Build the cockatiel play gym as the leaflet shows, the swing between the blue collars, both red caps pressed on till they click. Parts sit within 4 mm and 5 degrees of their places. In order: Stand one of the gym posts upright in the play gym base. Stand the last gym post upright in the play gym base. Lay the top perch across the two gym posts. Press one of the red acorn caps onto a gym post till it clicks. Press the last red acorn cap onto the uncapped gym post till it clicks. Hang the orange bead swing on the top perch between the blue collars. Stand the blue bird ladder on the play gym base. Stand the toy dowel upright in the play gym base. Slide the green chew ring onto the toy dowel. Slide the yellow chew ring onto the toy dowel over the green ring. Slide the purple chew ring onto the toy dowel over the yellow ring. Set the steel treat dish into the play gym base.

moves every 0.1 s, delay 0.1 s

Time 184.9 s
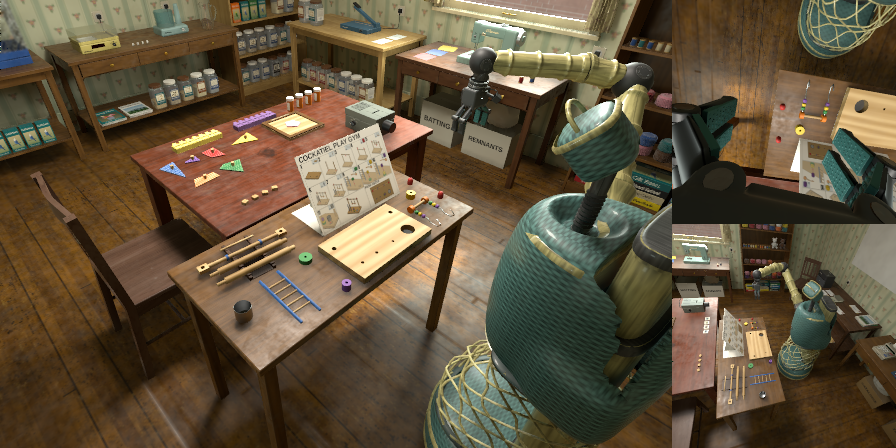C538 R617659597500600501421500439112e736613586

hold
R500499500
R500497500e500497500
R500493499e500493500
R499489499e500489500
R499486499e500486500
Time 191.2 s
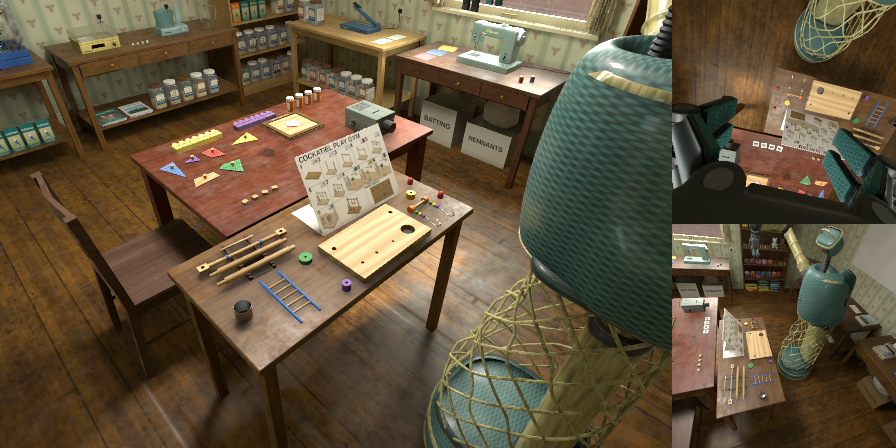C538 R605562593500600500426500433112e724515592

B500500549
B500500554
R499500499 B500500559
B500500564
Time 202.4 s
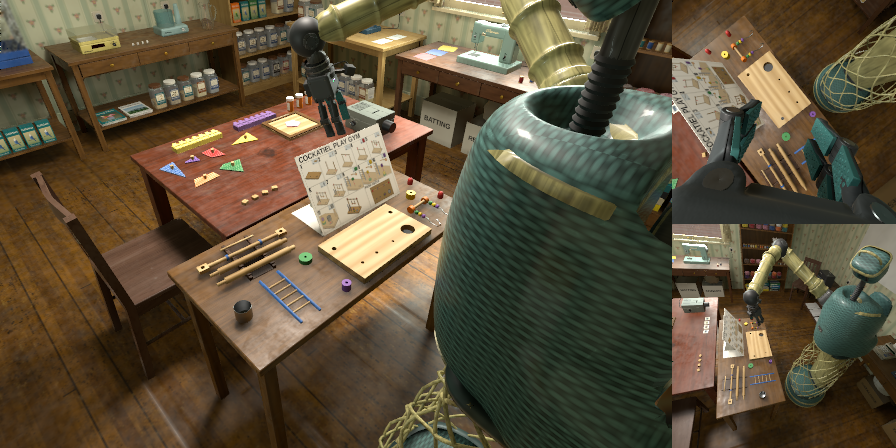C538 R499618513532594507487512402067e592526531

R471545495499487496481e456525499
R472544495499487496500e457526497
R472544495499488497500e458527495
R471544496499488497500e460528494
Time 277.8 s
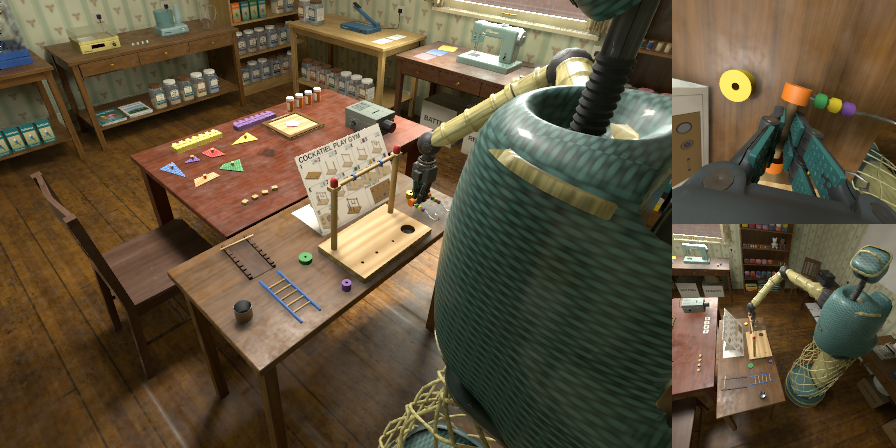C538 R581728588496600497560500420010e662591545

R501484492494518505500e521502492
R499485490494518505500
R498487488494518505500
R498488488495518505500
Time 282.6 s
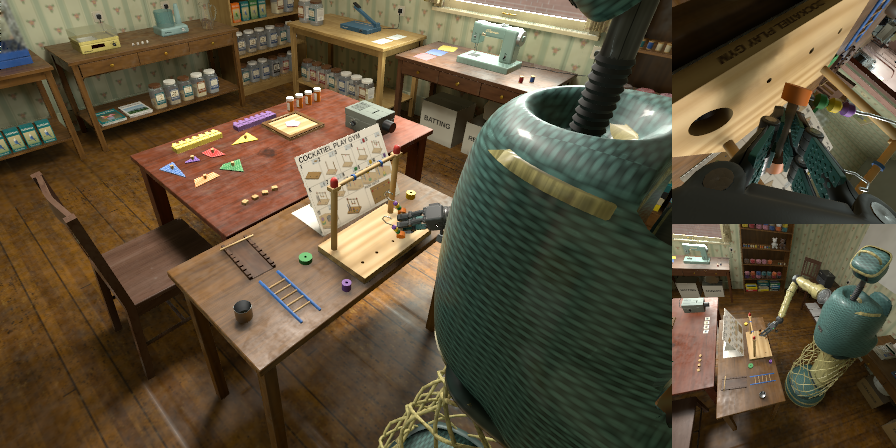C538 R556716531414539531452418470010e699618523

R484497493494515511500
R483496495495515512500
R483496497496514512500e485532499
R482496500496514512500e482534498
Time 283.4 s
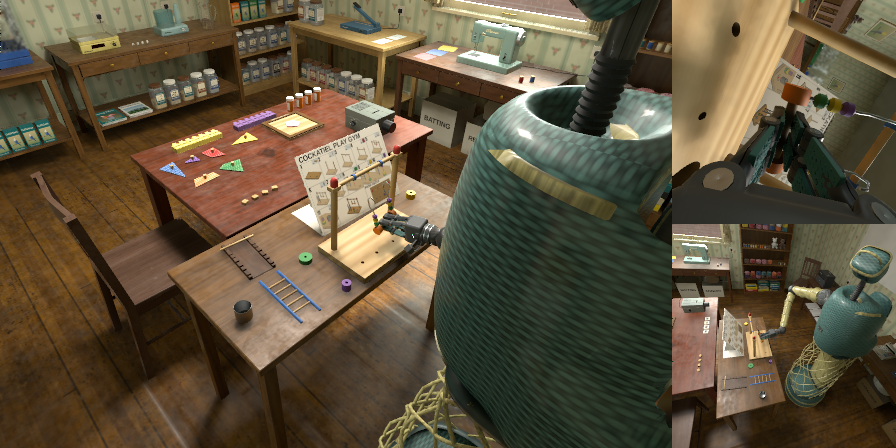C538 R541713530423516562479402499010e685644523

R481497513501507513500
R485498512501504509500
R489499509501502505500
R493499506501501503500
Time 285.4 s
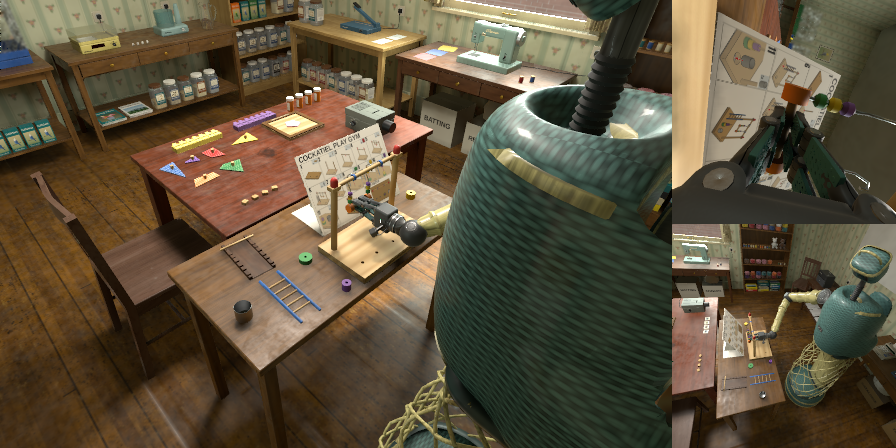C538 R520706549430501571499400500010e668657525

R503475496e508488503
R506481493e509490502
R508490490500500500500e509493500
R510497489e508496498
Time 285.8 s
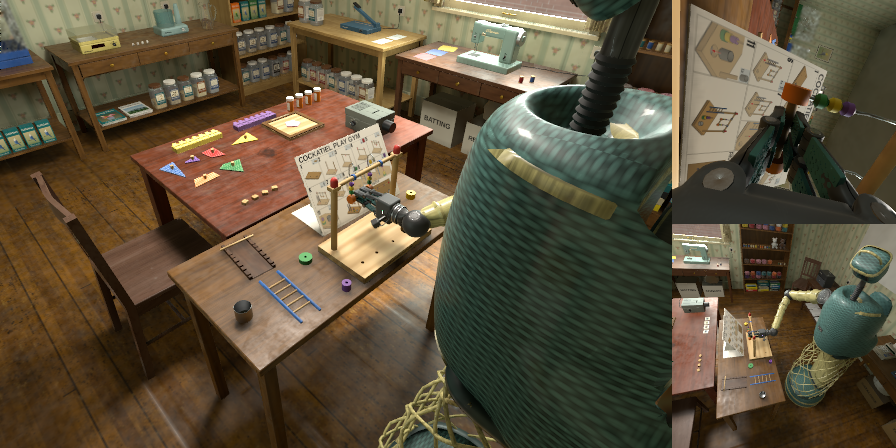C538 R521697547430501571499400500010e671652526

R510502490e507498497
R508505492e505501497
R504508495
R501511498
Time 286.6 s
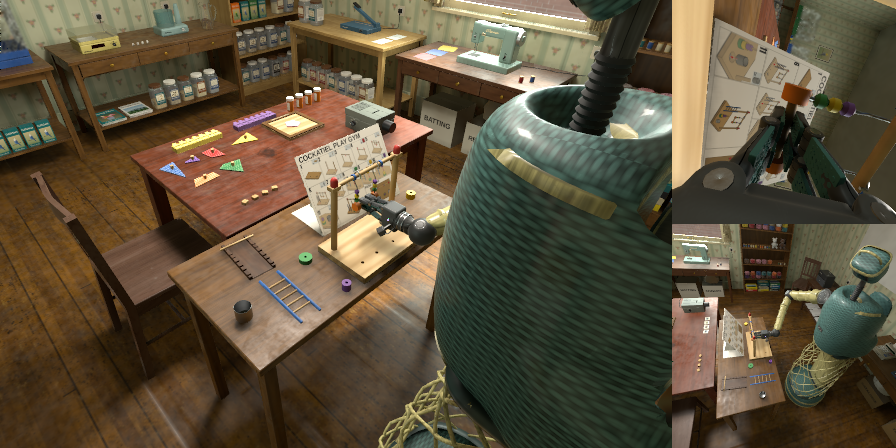C538 R525702543430501571499400501010e673653525

hold
R499500499500500500520
hold
hold
hold
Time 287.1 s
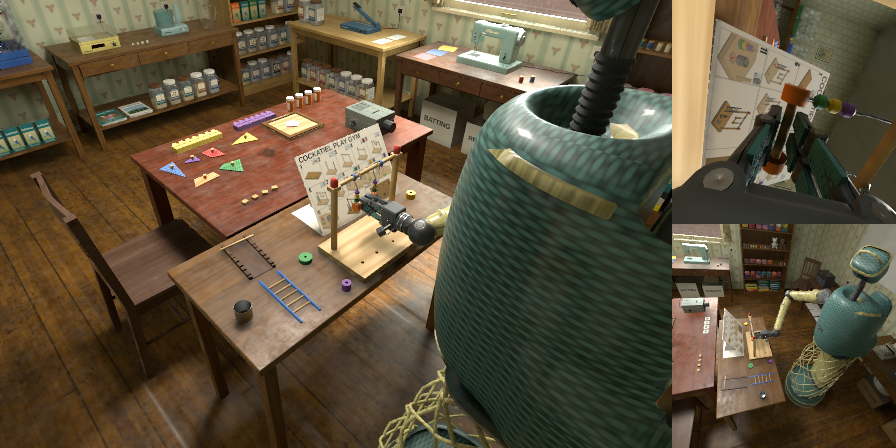C538 R525702543430501571499400501028e673653525

hold
hold
R508499491
R515499482500498498500
R512500477498494494500
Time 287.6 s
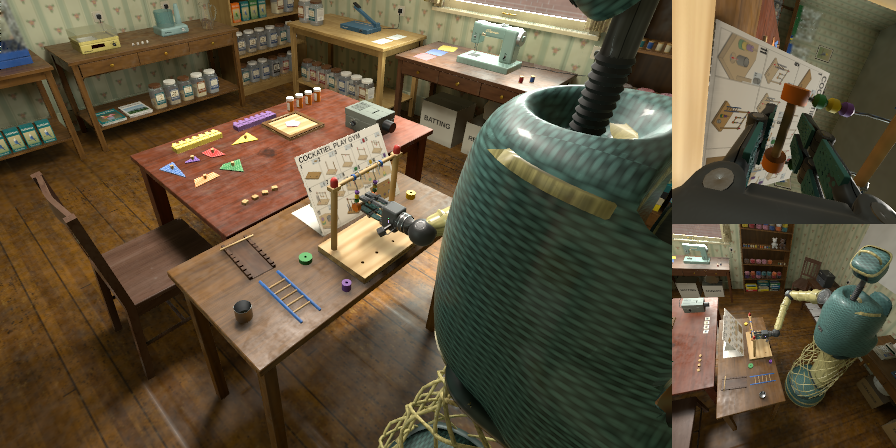C538 R526702541430501571499400501030e674653525

R502500475497490490500e513483502
R495500475497487488500e510483503
R491501475497486487500e506483505
R489501476497486486500e501483508
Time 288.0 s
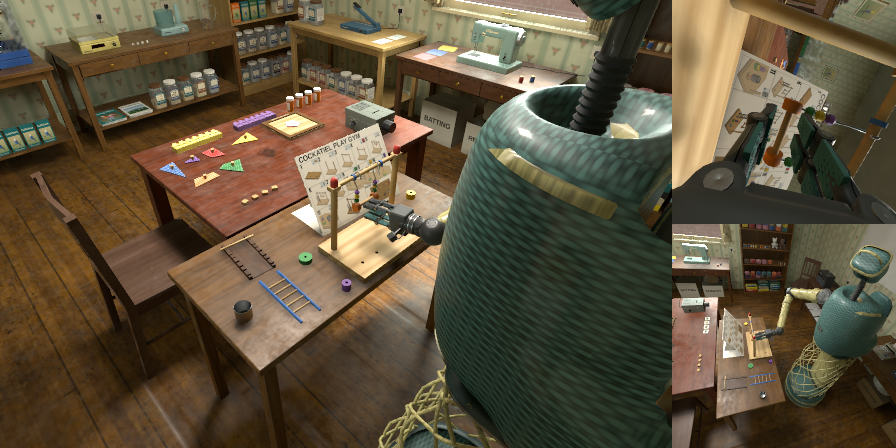C538 R529703531422513561486401503030e679646525

R487500476496486486500e498484509
R486501477496486486500
R486502478496486486504
R484502478497486486500
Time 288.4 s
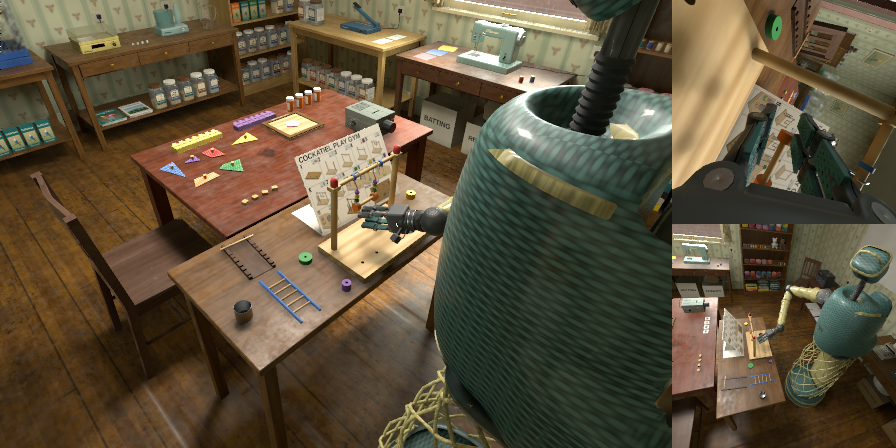C538 R524703521416532544466406503030e678640529

R483502478497487487512
R481503477496487486500
R480504477496486486518
R476504475496486486500e464490518
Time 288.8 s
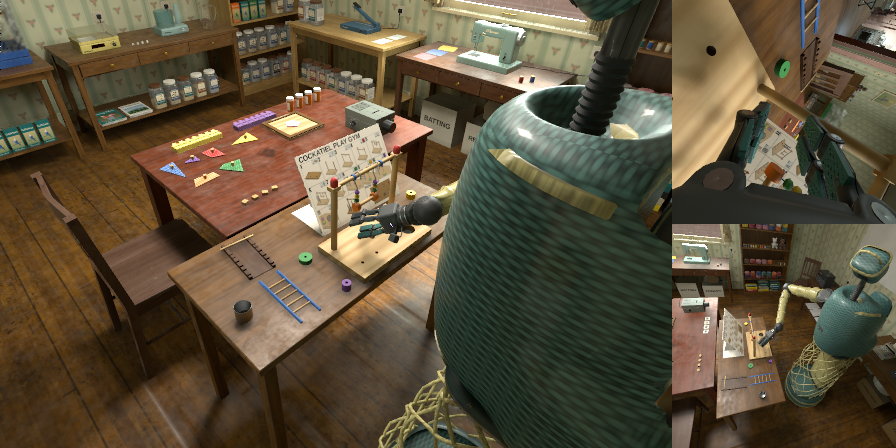C538 R517705511418550526448415499046e671635535

R473505475496487486528
R469506473496487485500
R466506473496487485520
R464504473496487485500e433481519
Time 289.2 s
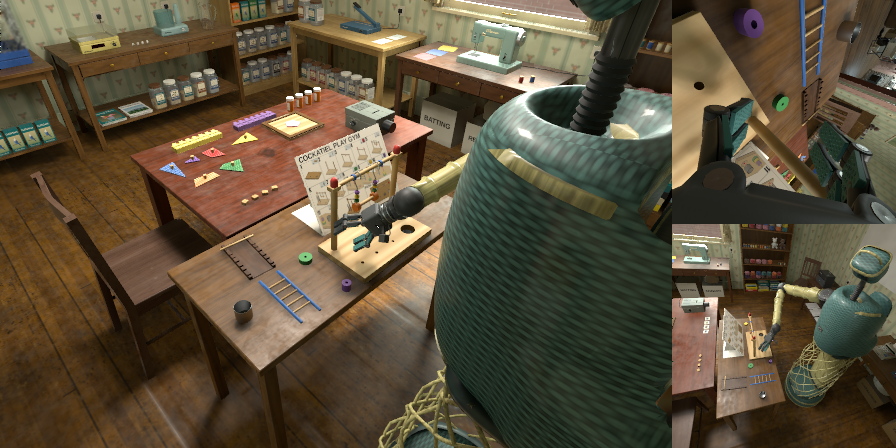C538 R506707501426567508433427491086e652630543

R465502474496488485500e431479515
R468501474496488485500e431475512
R472501476497488485500e434473508
R475501478497488485500e436472504
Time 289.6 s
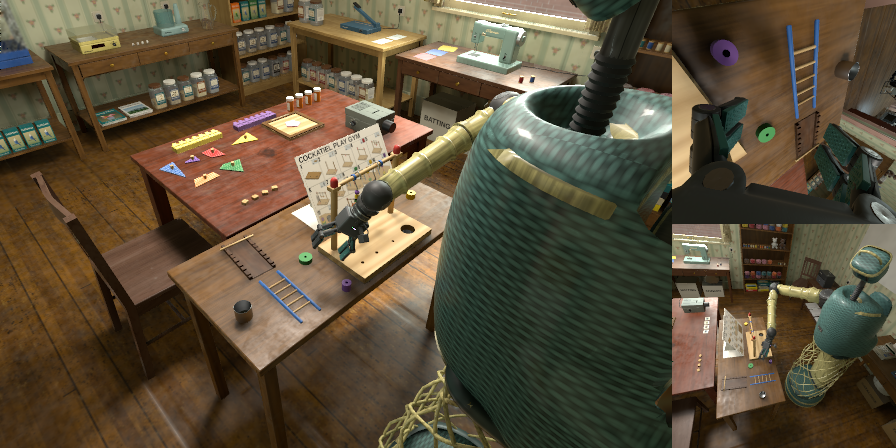C538 R492709489442581492421441482095e624622549

R477501480497487485500e439473500
R479502482497487485500e443479496
R481503483498488485500e446485493
R482504484498488485500e449492490
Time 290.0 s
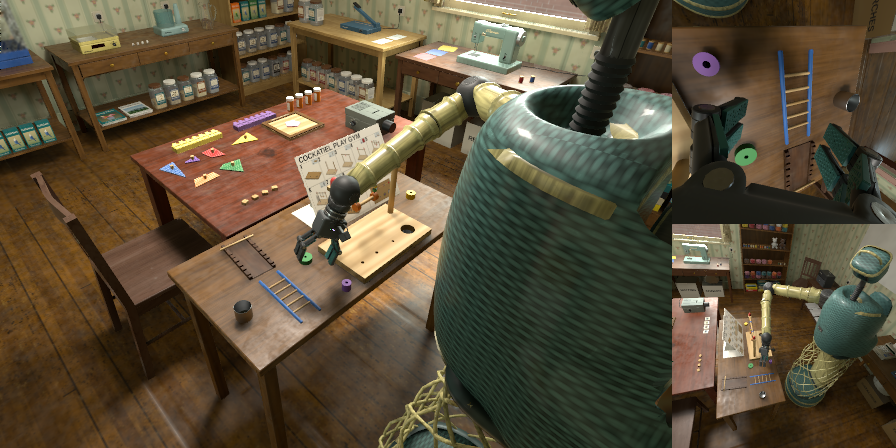C538 R482710481463591479415458468095e598612550

R483505486497488485500
R484506486497488485500
R484508486498488485500
R483509487498489485500
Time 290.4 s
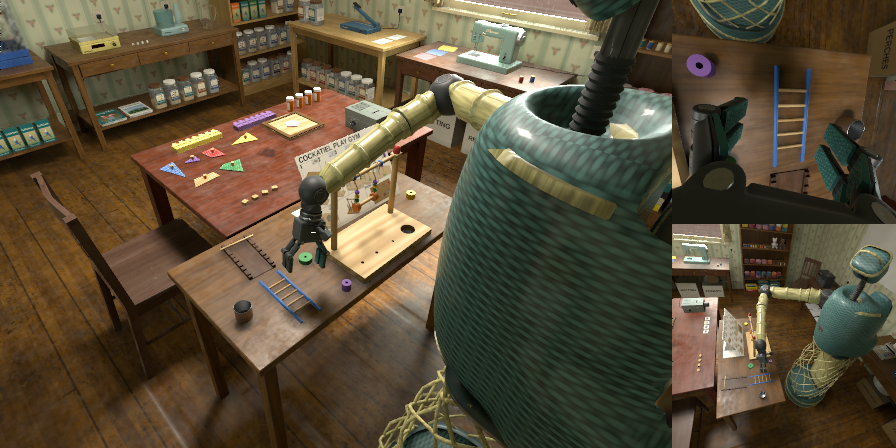C538 R475712475489595471414476454095e577610545

R484510488498489485500
R485512488498488486500
R486513490498489487500
R490512493499492490500
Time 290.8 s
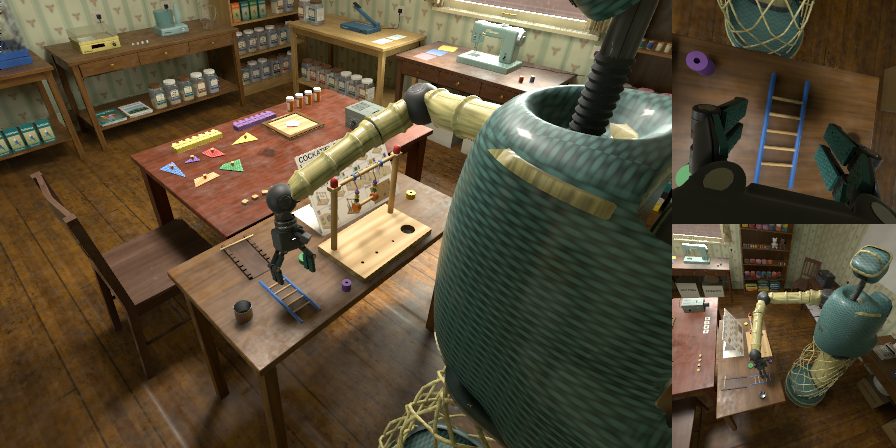C538 R468717470515594469420493440095e557614535

R494511496499494493500
R498509498500497496500
R499506499
R499503499
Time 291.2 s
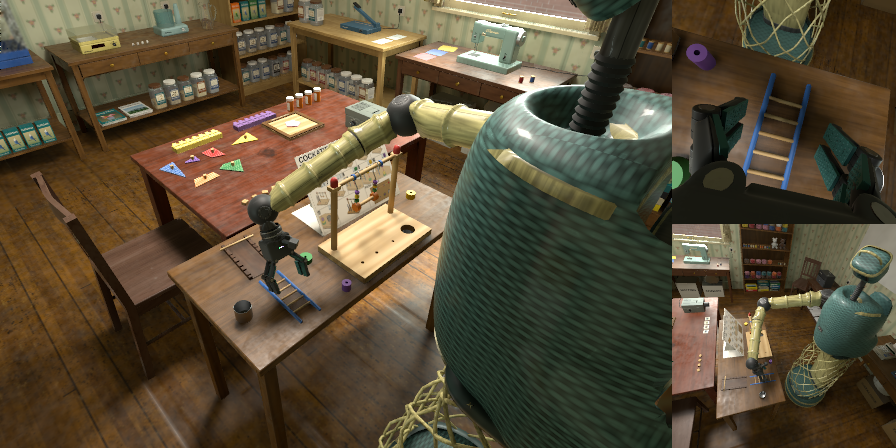C538 R465722468529591469426501433095e548618528

R500502500500500500500
hold
hold
hold
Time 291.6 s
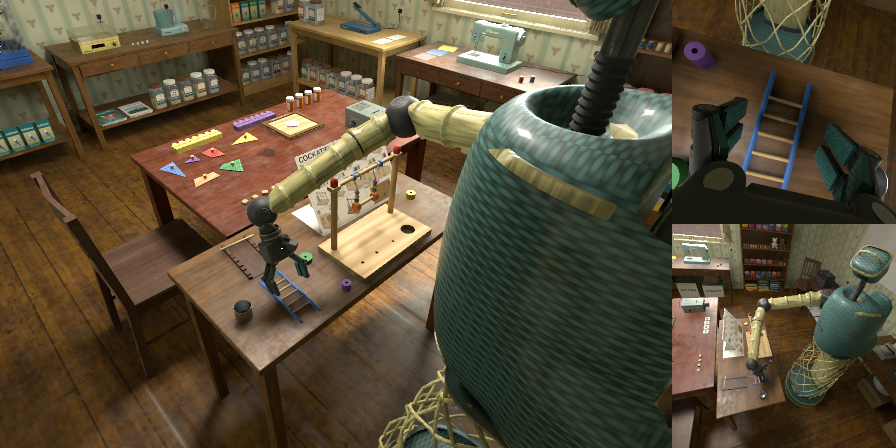C538 R464723467529591469426501433095e547619528

R500500500
hold
R501501501
hold
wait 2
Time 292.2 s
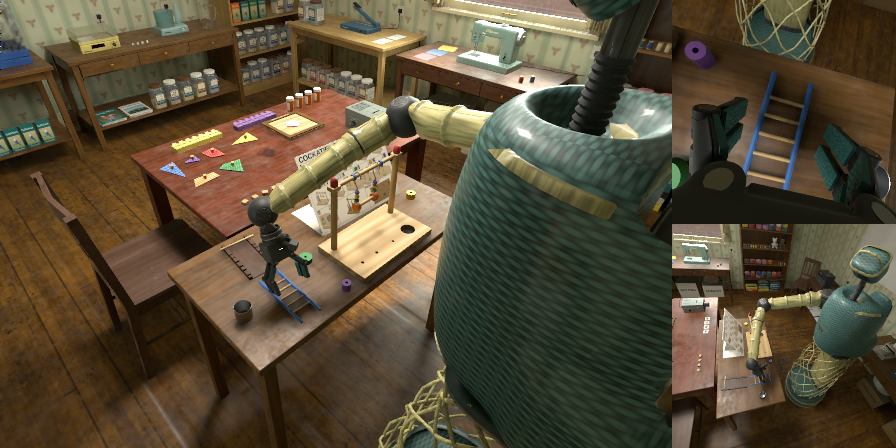C538 R465723468529591469426501433095e547619528

Re496494499
Re491482498
R499499499e487473496
Re485469494
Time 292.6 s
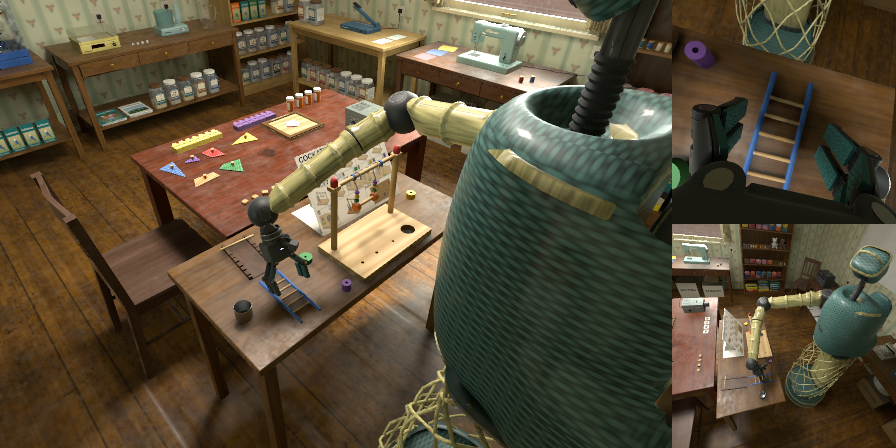C538 R465723468529591469426501433095e546615528

Re483470492
Re484469491
Re483470489
Re487478491
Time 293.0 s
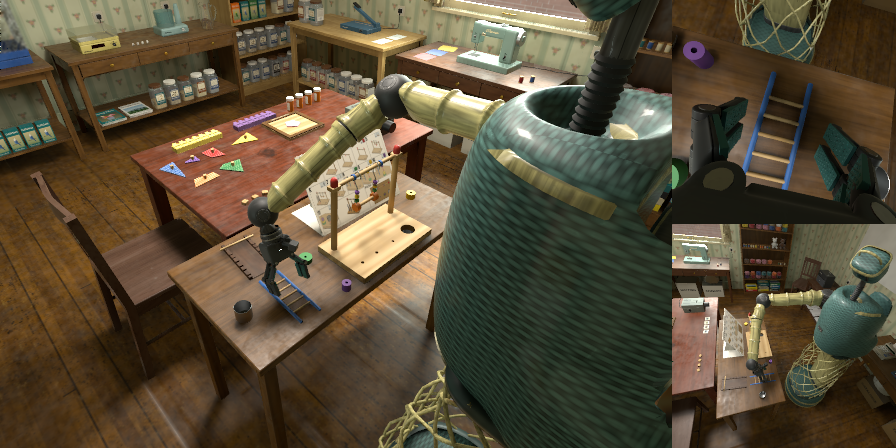C538 R465723468529591469426501433095e539603524

hold
hold
hold
hold
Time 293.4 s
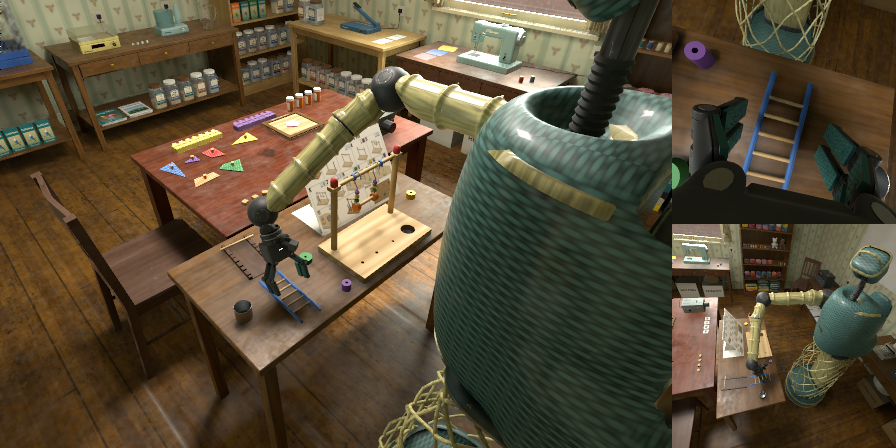C538 R465723468529591469426501433095e535597522

hold
R500510500
R501520501500500501500
R502524501e496515496
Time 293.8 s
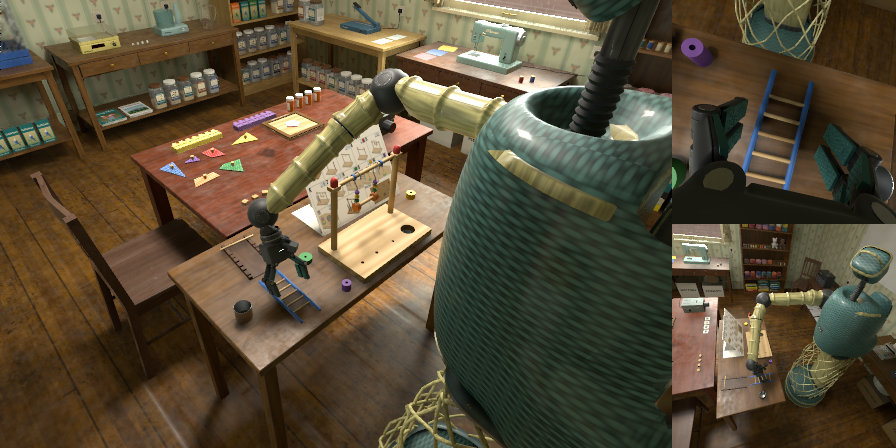C538 R465726468529591469426501433094e535598522

R501522501
R500517500
R500512499
R500505500
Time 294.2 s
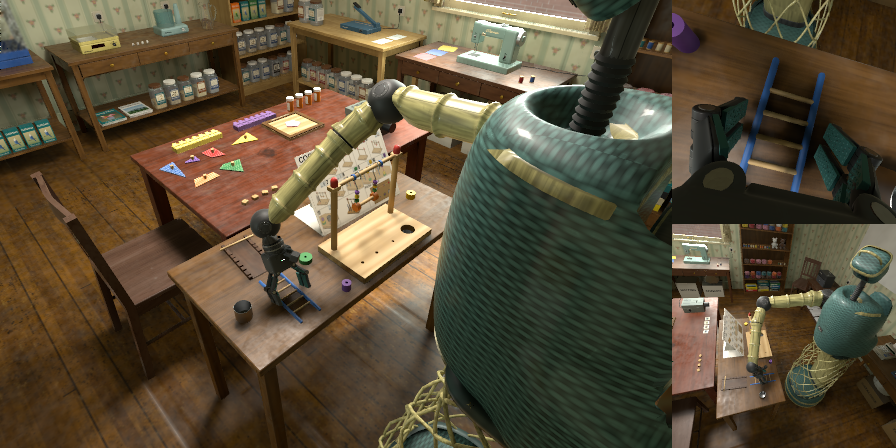C538 R465734468529591469426500433095e534605520

R500503500
hold
hold
hold
R500501500500500500495
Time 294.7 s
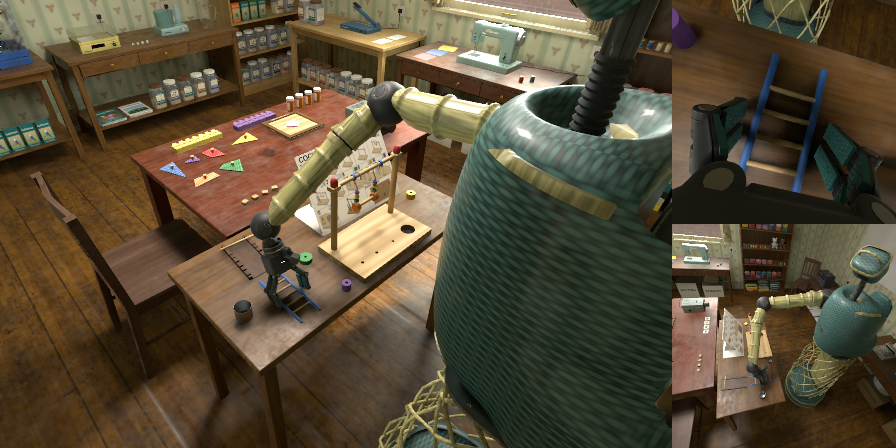C538 R465736468528591469426500433095e534606520

R500502500500500500460
R500501500500500500460
R501502500500500500460
R501503499500500500490
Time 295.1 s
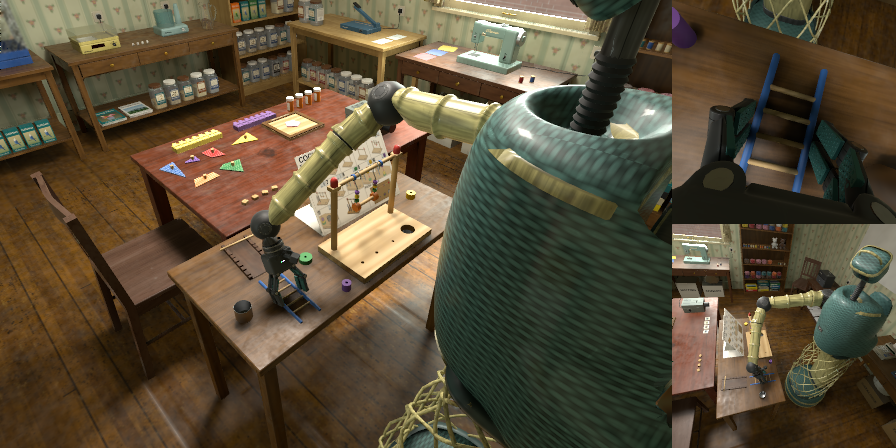C538 R465735468528591469426500433078e534606520

R501503499500500500490
R501503499500500499490
hold
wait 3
R501491500501499501500
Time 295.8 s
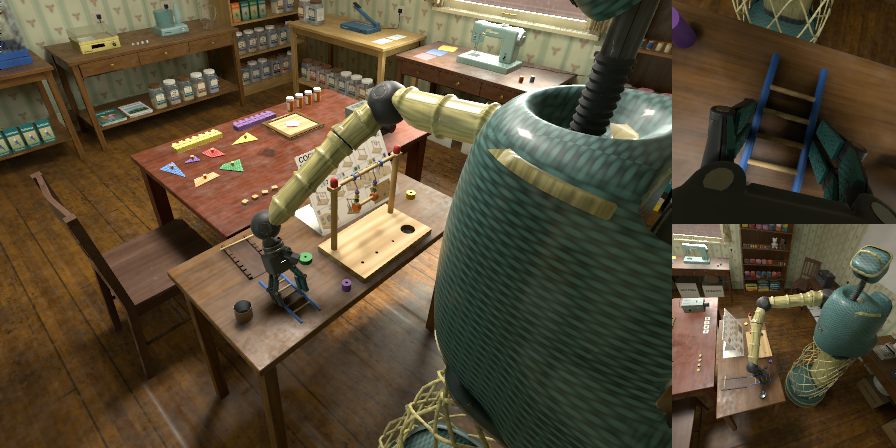C538 R465735468528591469426500433078e534606520

R503479501502498502500
R506469506506496506500
R512468511510494510500e507446507
R518471514512493513500e510440506
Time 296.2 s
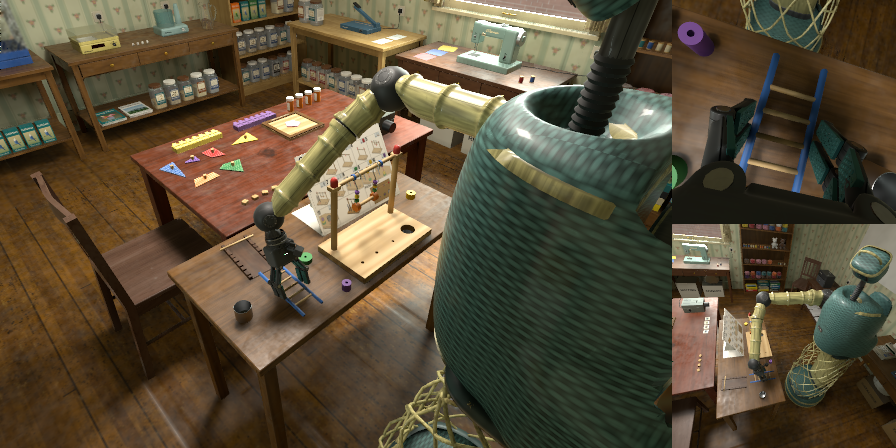C538 R467726470523595477429500430078e536597522

R522476515513493513500
R526480512513493512500
R526476511513494513500
R530478508513495513500
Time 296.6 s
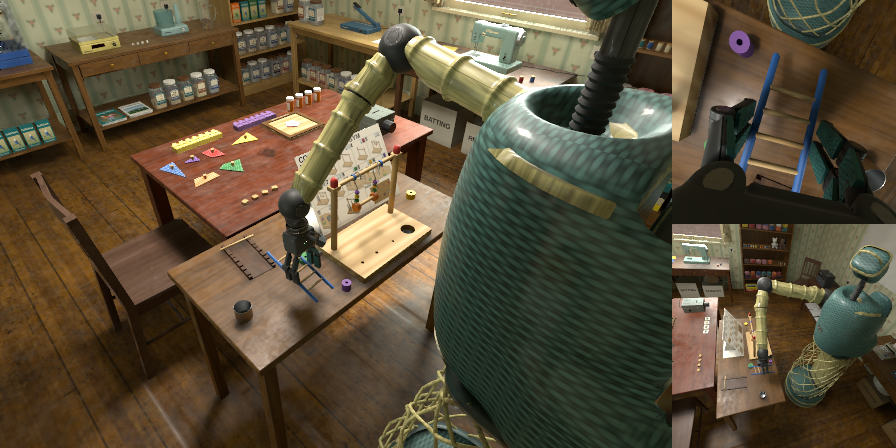C538 R476716476504600497437500423078e539572523

R532479509513495513500e502447483
R533484512512496512500
R532489516511497511500
R532492519511499512500
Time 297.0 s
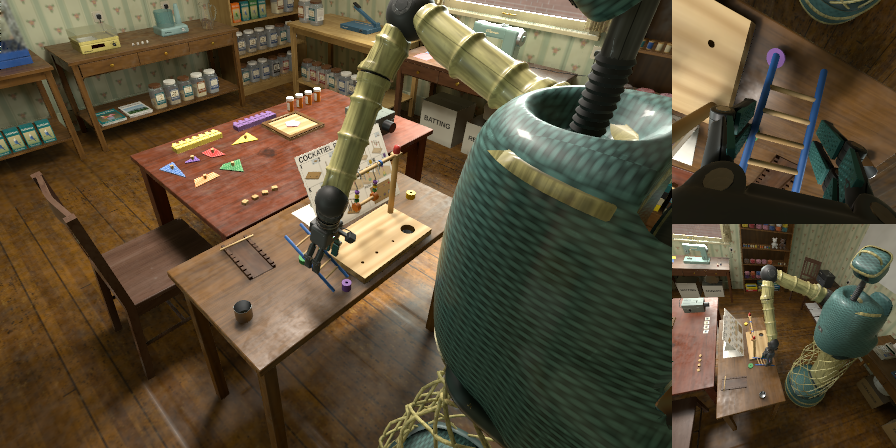C538 R490708480485598514442503419078e542551519

R532493521512500514500e542518535
R531494520513500515500e543526536
R529495518513501515500e538528531
R526496517512503515500e534531526
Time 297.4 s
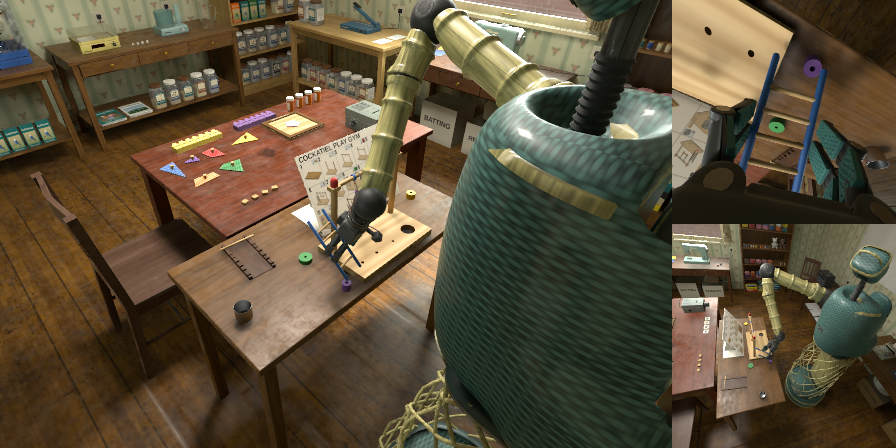C538 R504705489466589530441505419078e559556532

R526497516512504516500
R526497516513504516500
R525497515513504516500
R524497515512504515500e520536512
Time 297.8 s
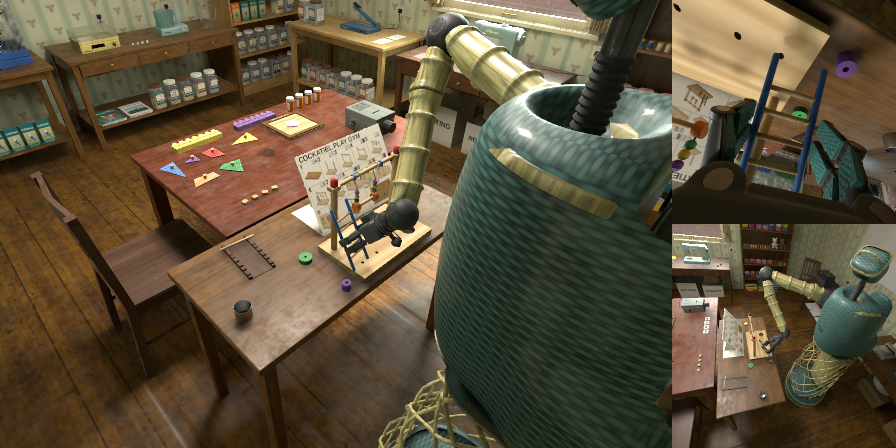C538 R515703496449572546436504423078e572569542

R525498515512504515500e521537512
R525499514512505514500
R524501513511505513500
R518505509509503510500
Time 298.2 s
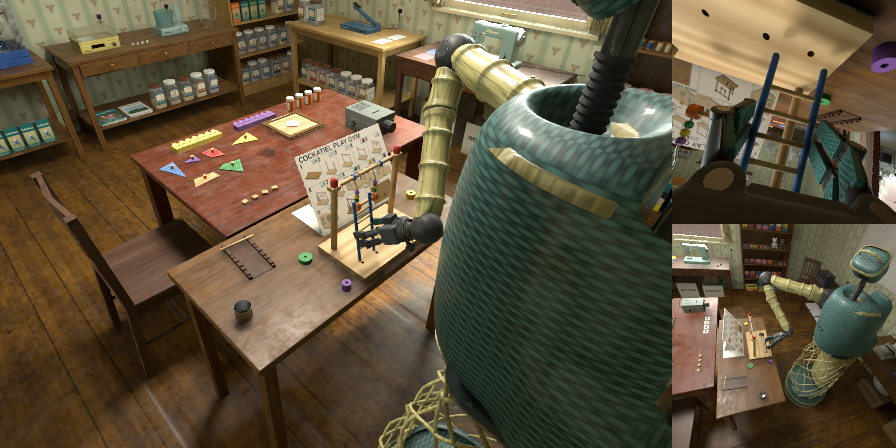C538 R526702501438552559431501428078e581583547

R510510505506502506500
R504511503
R501509501502501500500
R500504501
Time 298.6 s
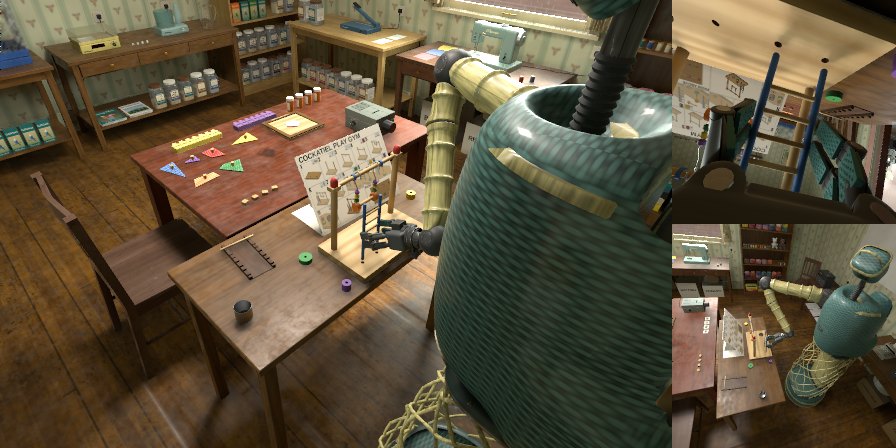C538 R530705504436542564429500429078e582593547

R500502500
R500501500500500500500
hold
hold
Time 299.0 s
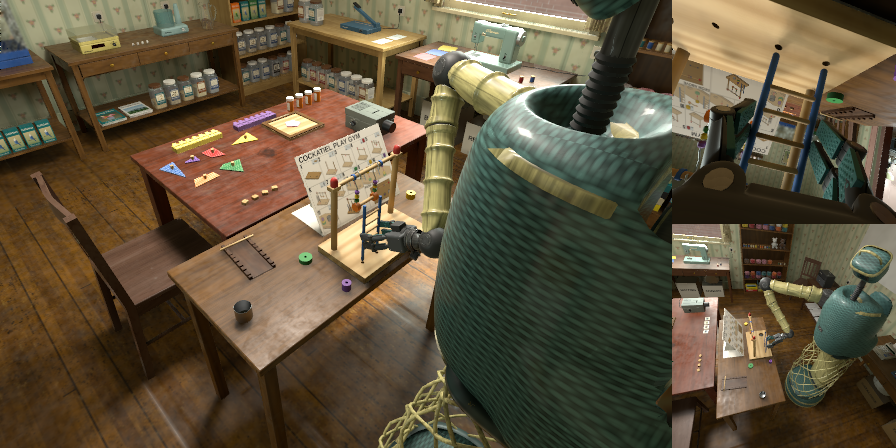C538 R530706504436542565429501430078e581594547

R500500499
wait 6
R501502500500500501500
R502505500
R502506500500499501500
R500507500
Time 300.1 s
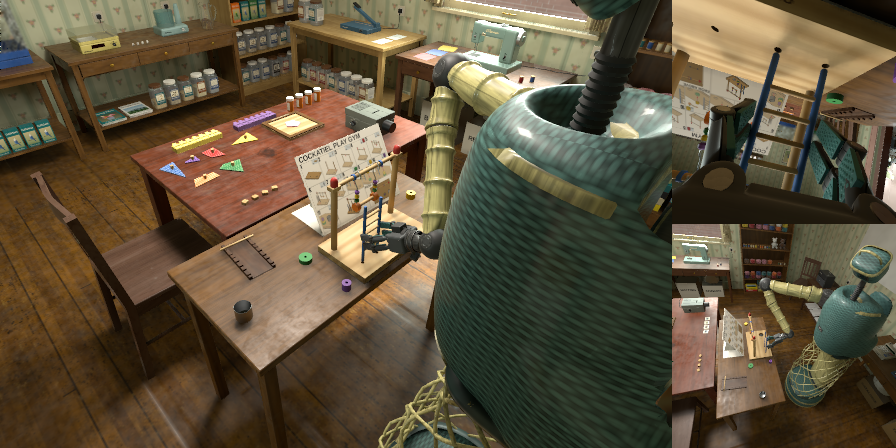C538 R530707504436542565429500430078e581596547

R500508499
R500509499
R500510499
R500509500e501510499
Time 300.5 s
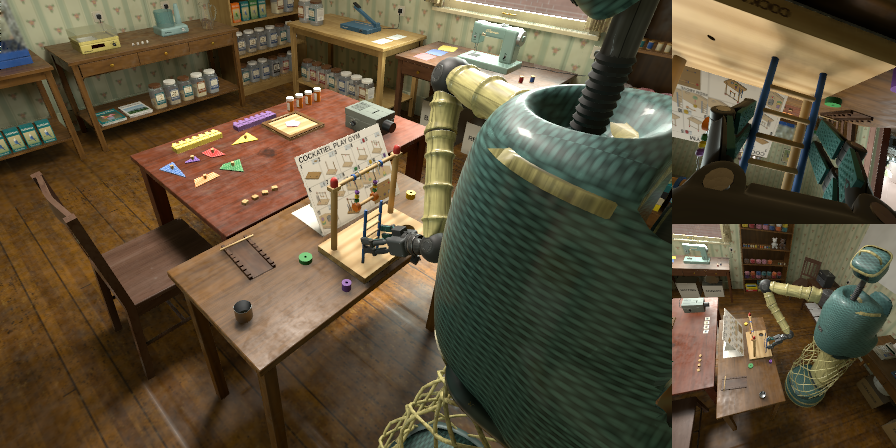C538 R531711504435541564429500429078e580599547

R500508500
R500506500
R500504499
hold
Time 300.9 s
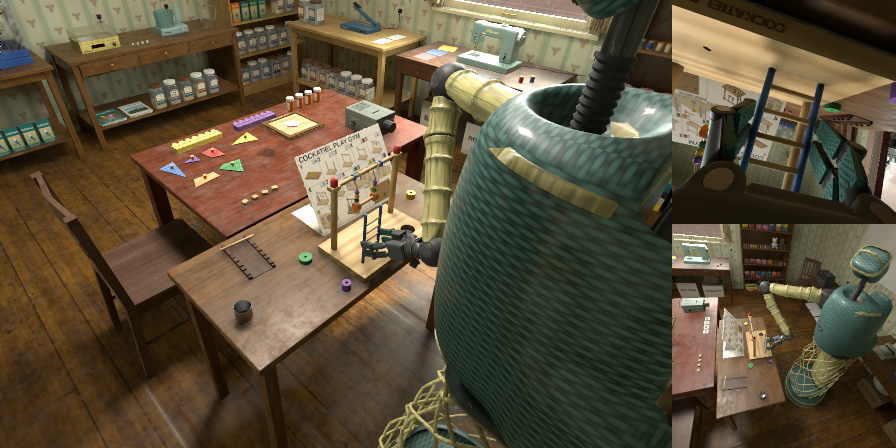C538 R531714504435541564429500429078e580602546

hold
hold
R499500500499500500509
R499500500499500499510
R500499500499500500504
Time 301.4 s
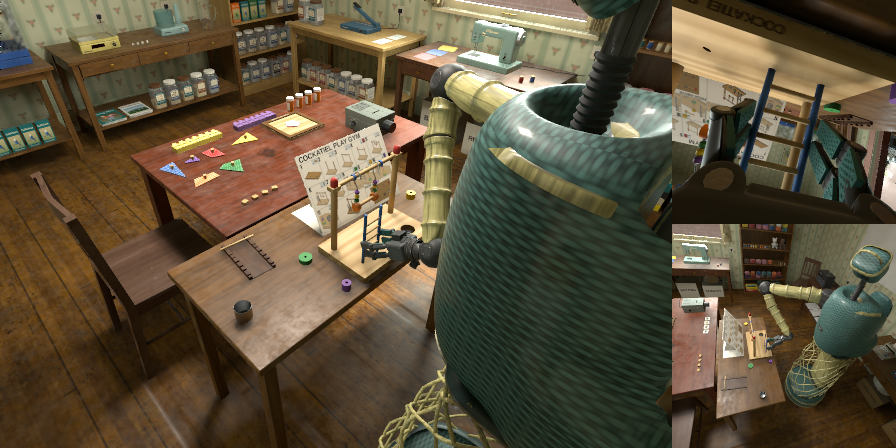C538 R531714504435541564429500429079e580602546

R500499499500500500507
R500499500
hold
hold
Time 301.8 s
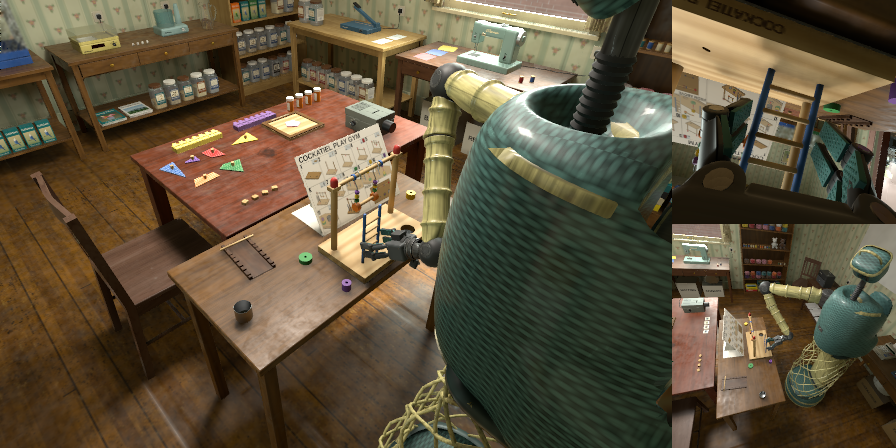C538 R530714504435541564429500429093e580602546

hold
hold
hold
hold
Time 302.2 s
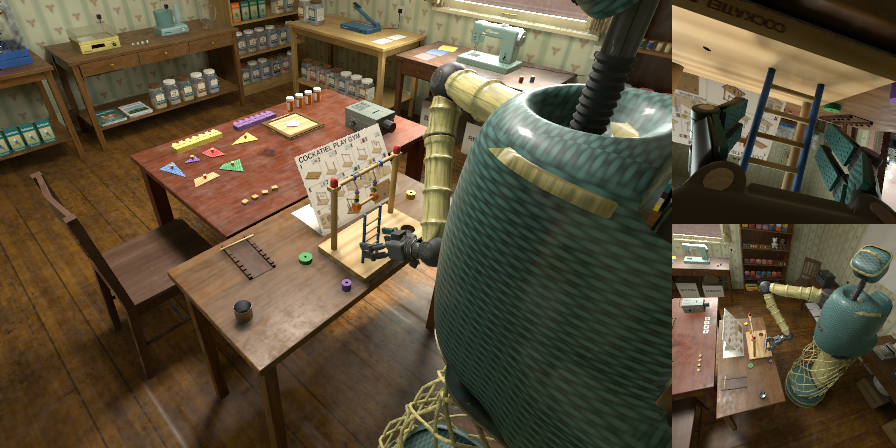C538 R530714504435541564429500429095e580602546

hold
R506496491498501501500
R509492482496502501500
R501495475491504502500
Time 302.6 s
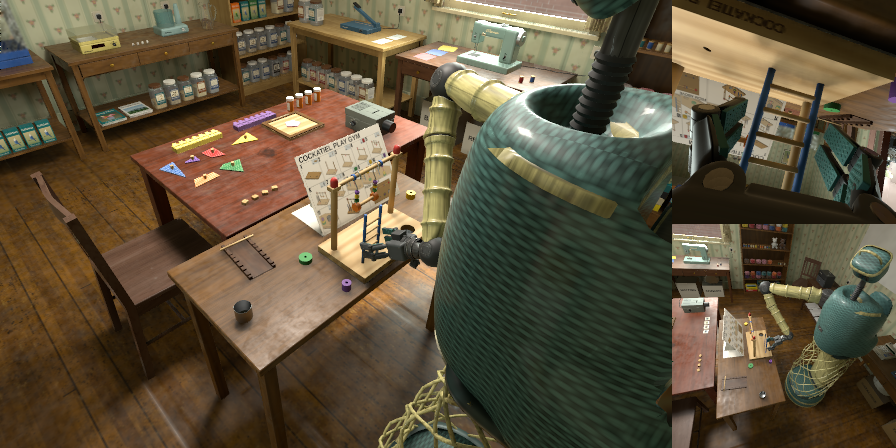C538 R531714502436542564429499430095e581602547

R488500472487506504500
R479504473484507504500
R475506474483507504500e500516498
R473506478484508503500e499515498
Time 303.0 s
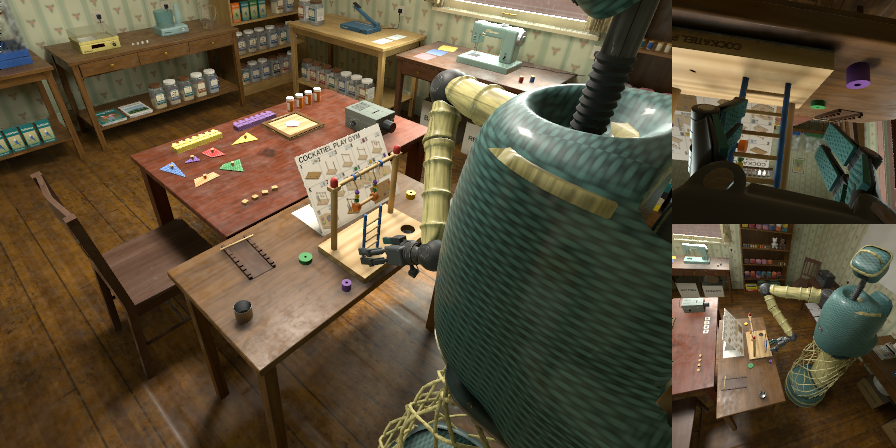C538 R528713491439550561424484437095e581607546

R472506481484508503491e498512498
R469505486483508503500e499507498
R468505490483509502474e501504500
R468502496483509501500e503499501
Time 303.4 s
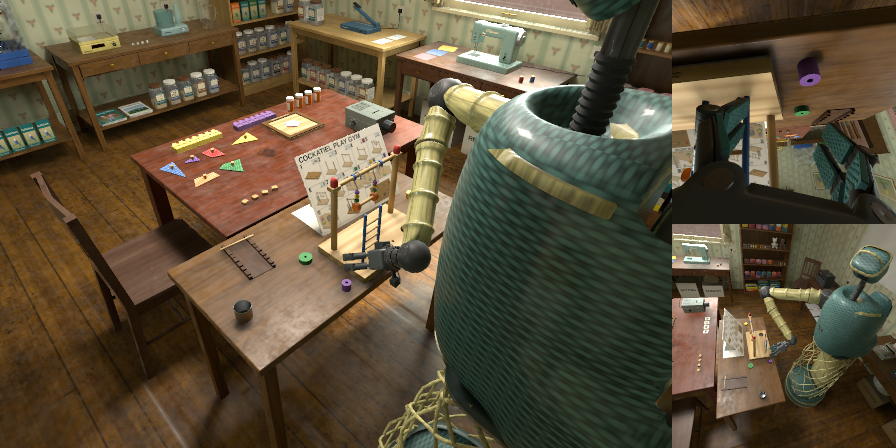C538 R516716483444562555418467454086e580613545

R467500501483508501478e506496502
R467498507484508501500e510493505
R468496512484509500477
R468494516484509500500
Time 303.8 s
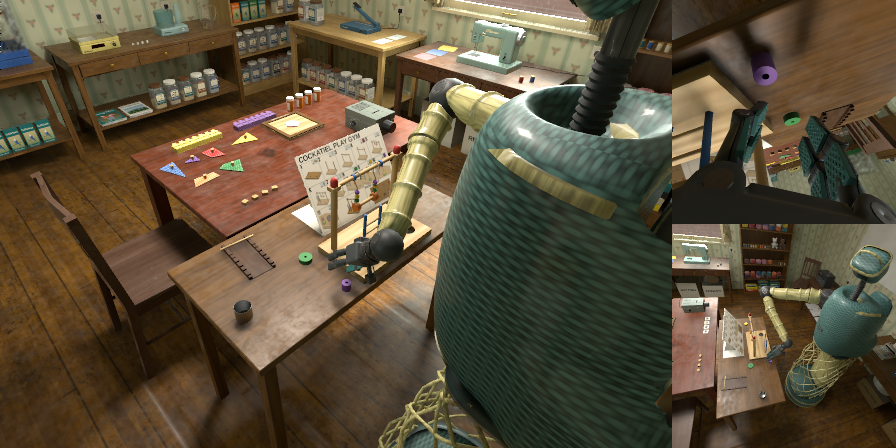C538 R502716483450573546413457475053e581612546

R467492518484509499485
R465490518483509499500
R462490518483509498500e502488502
R459490518484509498500e496490500
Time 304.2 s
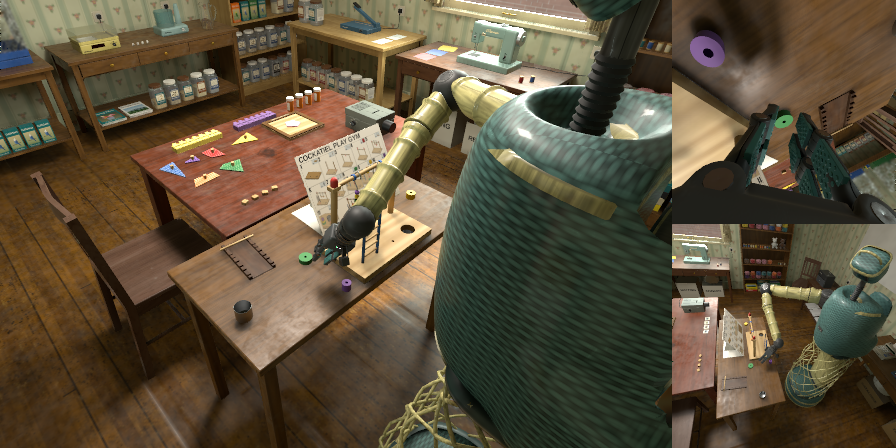C538 R487713490457584534411455499026e583606547

R456492517484509498500e490492498
R453494516484509497500e483496495
R451495516484509497500
R451497516484509498500
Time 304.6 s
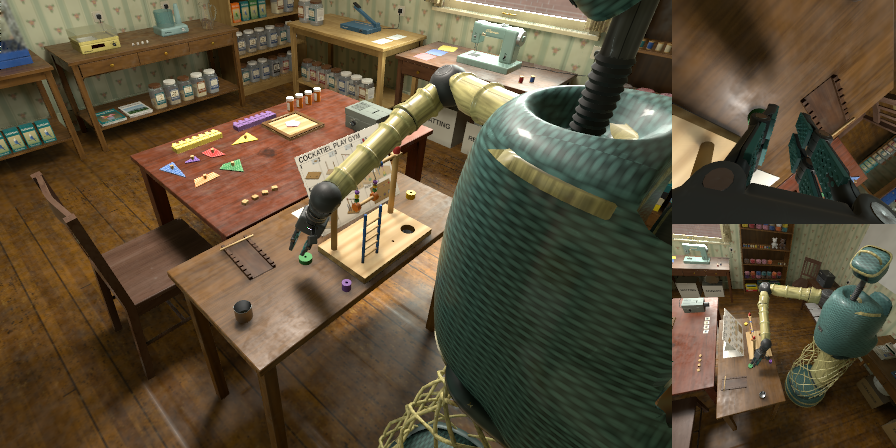C538 R468710498464592518410461521026e578603546

R452499517485510498500
R453501519485511498500e479514490
R454502521485512499500e480521489
R456505522486512500500e481524488
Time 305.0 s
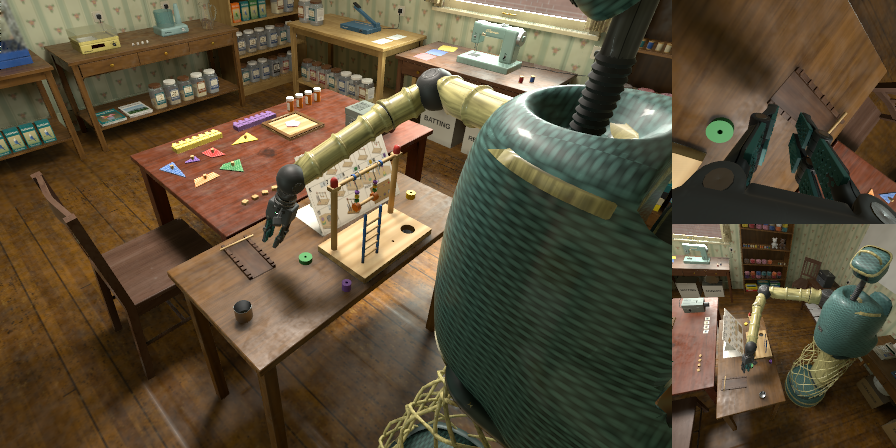C538 R447709505470595501414472543026e568606541

R458506524487512500500
R460507525487512500500
R460507527487512500500
R462510528487512500500
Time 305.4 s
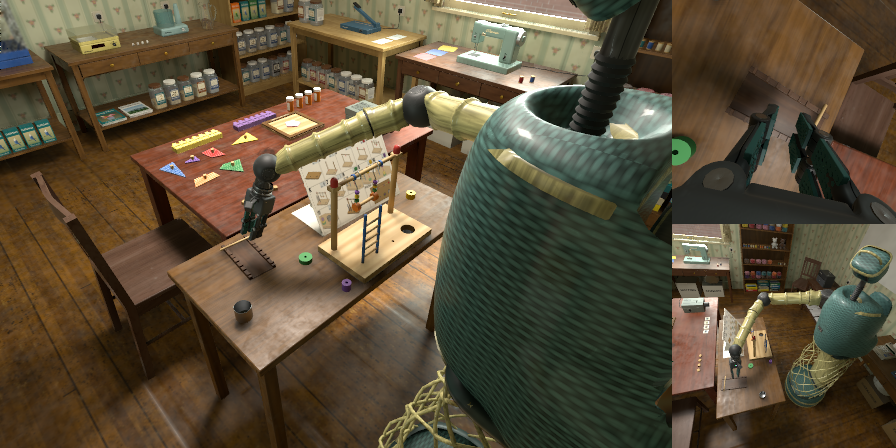C538 R428711515470594486424484563026e558616535

R466511527489512500500
R475512522492509499500
R484512514494506499500
R492511507
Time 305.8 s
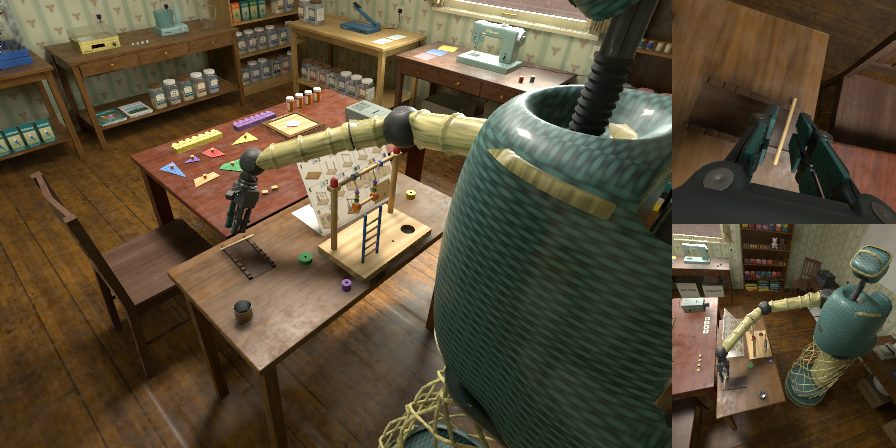C538 R414715527468591475435498576026e546626525

R498508502
R500504500501501500500
R500503499
hold
